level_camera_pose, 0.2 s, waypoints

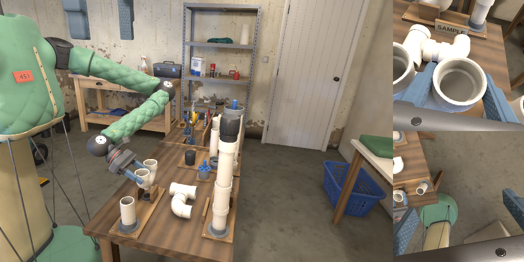R -127 -4 350, 0 100 0, -18 0 -98, 110. L -182 506 754, 84 50 -19, -22 0 -98, 57. Base. Camera 655, 2 38 93, 100 -5 0
R468499338500600500482500402110 L454627439584550481478500402057 B500500500

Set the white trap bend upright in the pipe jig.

R468499337 L454633438584551481478500402047
